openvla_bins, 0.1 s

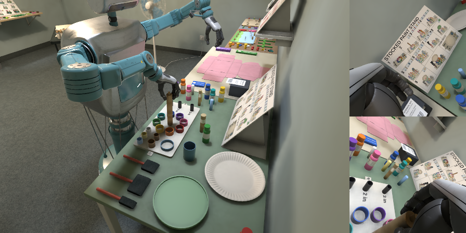R -29 -92 915, 3 79 61, 90 -28 32, 22, tips 15 30 124, 22 67 126, 3 67 125. L 214 -415 1111, 1 80 61, -72 -42 56, 43, tips 15 -18 124, 21 -76 126, 4 -77 125. Base. Camera 1419, -1 -79 -61

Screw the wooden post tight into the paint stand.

128 128 127 128 107 112 66 128 127 128 127 129 128 128 130 128 128 128 128 128 128 128 115 128 128 128 128 128 128 128 128 128 128 128 128
